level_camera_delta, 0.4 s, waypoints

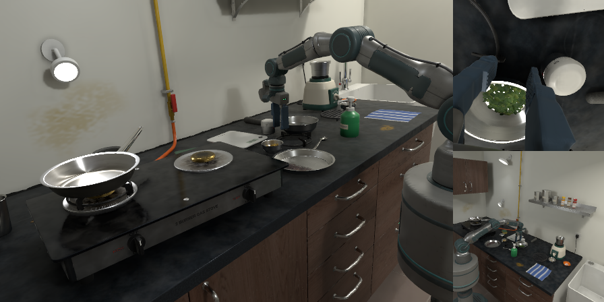R 190 386 1435, -2 100 6, -41 -6 91, 50. Base. Camera 435, -3 32 95, 100 9 0

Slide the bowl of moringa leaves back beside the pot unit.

R535499507500500500500 B500500500
